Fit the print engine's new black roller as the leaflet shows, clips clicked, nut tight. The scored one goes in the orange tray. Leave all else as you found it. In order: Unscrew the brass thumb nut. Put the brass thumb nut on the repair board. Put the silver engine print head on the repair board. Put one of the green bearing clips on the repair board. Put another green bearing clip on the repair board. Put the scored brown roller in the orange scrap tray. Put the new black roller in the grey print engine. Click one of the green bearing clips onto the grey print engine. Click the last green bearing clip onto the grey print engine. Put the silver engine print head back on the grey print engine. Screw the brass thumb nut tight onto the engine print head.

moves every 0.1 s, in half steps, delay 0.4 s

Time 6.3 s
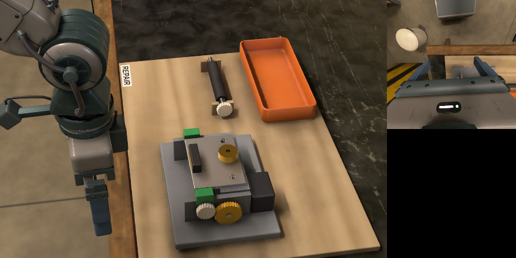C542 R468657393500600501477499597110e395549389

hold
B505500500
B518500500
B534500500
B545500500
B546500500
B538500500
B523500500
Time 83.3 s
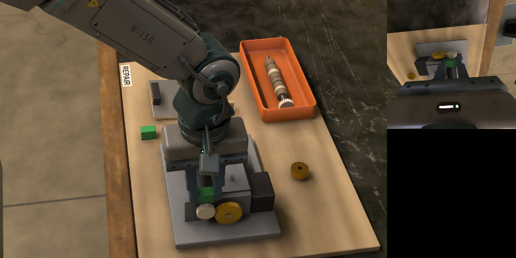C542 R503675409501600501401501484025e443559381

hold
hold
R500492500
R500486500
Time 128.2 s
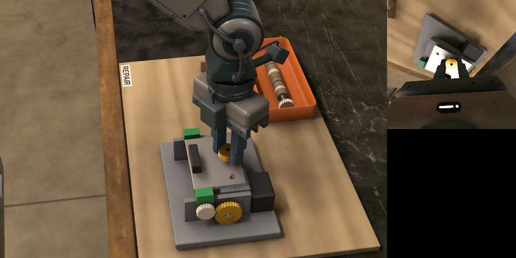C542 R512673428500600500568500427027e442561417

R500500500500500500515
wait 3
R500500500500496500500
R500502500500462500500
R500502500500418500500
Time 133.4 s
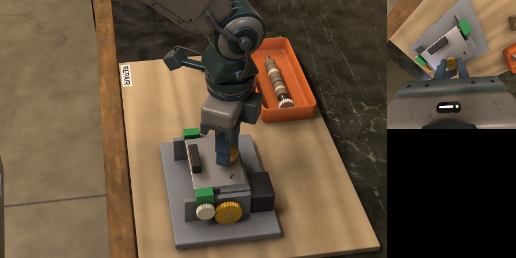C542 R512673428500600500545500589027e446560406

R501502498499616497500
R499502497499616497500
R499502497499612497500
R499502497499578497500
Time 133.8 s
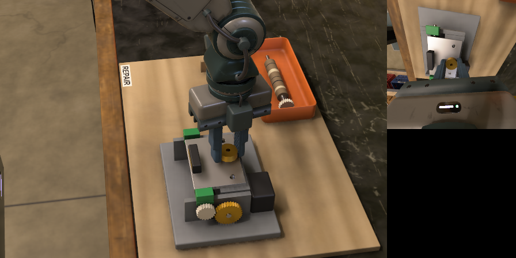C542 R512673428499600500597501526027e444561411

R499500497499534497500
hold
hold
R499500497498498499515
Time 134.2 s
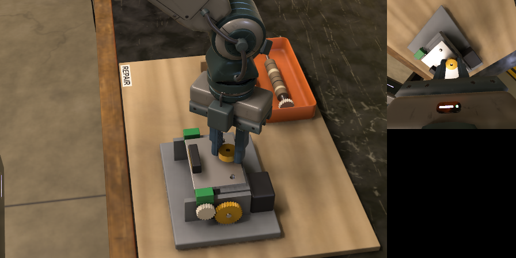C542 R512673428499600500584501446027e443561416

hold
hold
hold
hold
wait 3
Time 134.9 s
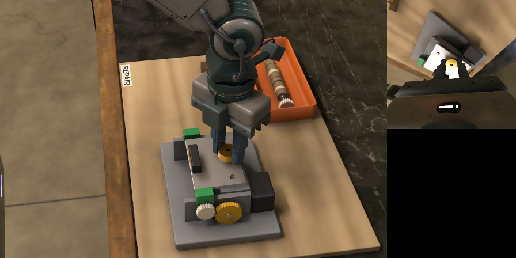C542 R512673428500600500575500434027e443561417

R500500500500496500500
R500500500500462500500
R500500500500418500500
R500500500500392500500
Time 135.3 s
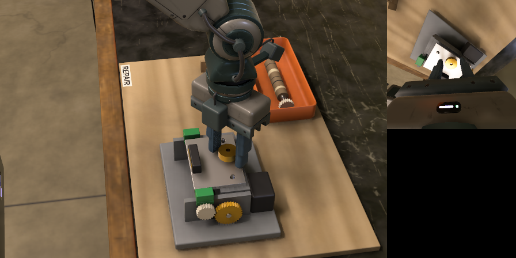C542 R512673427500600500575500434042e442561417

R498500499500386500500
R500500500497386501500
R500500500497384501500
R500500500499384502500
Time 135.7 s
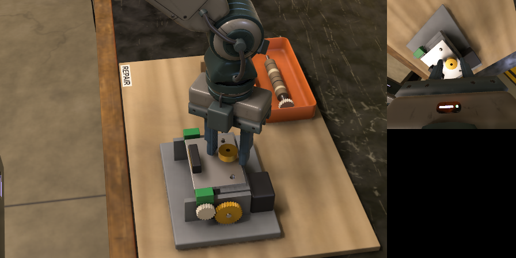C542 R512673428500600500595499467042e443561415

R500500500500384500500
R500500500500386500500
R500500500499386502500
R500500500499384502500e512502468
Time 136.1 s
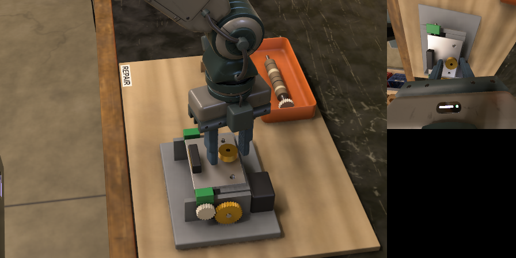C542 R512673428501600499587500549042e444560410

R500500500499384502500
R499500497500386500500
R500500500500386500500
R500500500498384499500
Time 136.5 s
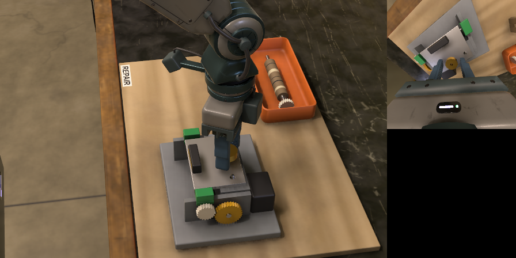C542 R512673428501600500523500597042e446560405

R500500500497384501500
R500500500497386501500
R500500500499386502500
R500500500500384500500
